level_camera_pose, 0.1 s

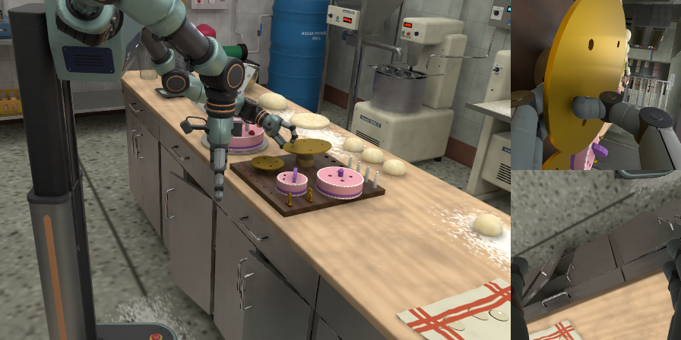R -54 460 957, 0 100 0, -7 0 100, 126, tips 0 -75 146, 12 74 147, -12 74 147. L 191 631 1660, 80 32 -51, 27 -95 -18, 0, tips 0 -10 121, 12 -20 148, -12 -20 148. Base. Camera 727, 2 41 91, 100 -6 0
R487615489500600500493500600126t500500500i500500500m500500500 L548658665580532449527405482000t500500500i500500500m500500500 B500500500

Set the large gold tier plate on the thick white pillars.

Lt500498498i500507498m500505499
